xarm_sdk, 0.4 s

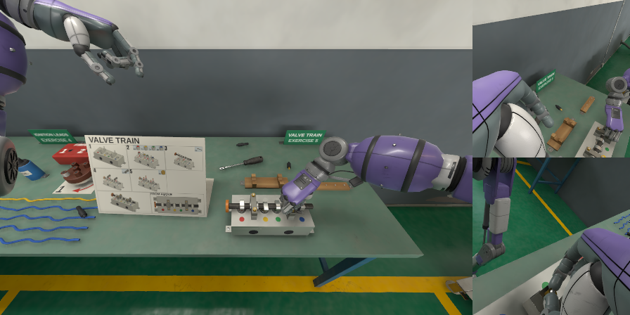R 376 -176 109, -2 4 -100, -45 89 4, 0, tips 18 36 106, 19 56 108, 6 44 68, -10 40 60. L 462 224 488, -41 -49 -77, -77 64 0, 25, tips 15 -19 125, 15 -75 125, 6 -43 74, -10 -40 66. Base. Head 0 42. Camera 117 0 575, 74 0 -67, 0 -100 0
right.set_servo_cartesian([376.5, -176.2, 109.2, 177.5, -0.3, -153.0])
right.set_gripper_position(0)
right.move_thumb(17.9, 36.0, 105.9)
right.move_index(18.7, 56.3, 108.2)
right.move_middle(6.2, 44.1, 68.3)
right.move_ring(-9.9, 40.4, 60.3)
left.set_servo_cartesian([461.5, 223.7, 488.0, -180.0, -39.3, -129.8])
left.set_gripper_position(222)
left.move_thumb(14.9, -19.0, 124.9)
left.move_index(14.7, -74.7, 125.5)
left.move_middle(6.4, -43.3, 74.4)
left.move_ring(-9.9, -40.2, 65.8)
base.move(0.0, 0.0, 0.0)
head.move(-0.1, 42.3)

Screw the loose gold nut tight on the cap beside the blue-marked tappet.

right.set_servo_cartesian([378.1, -177.6, 108.1, 177.5, -0.3, -177.6])
right.move_thumb(20.4, 54.8, 93.6)
right.move_index(23.1, 36.5, 93.8)
right.move_middle(6.2, 44.2, 64.3)
right.move_ring(-9.9, 41.4, 57.9)
left.set_servo_cartesian([461.5, 223.6, 488.2, -180.0, -39.3, -129.8])
left.set_gripper_position(221)
left.move_thumb(15.0, -19.0, 124.9)
left.move_index(14.6, -74.5, 125.4)
left.move_middle(6.3, -43.4, 74.6)
base.move(0.0, 0.1, 0.0)
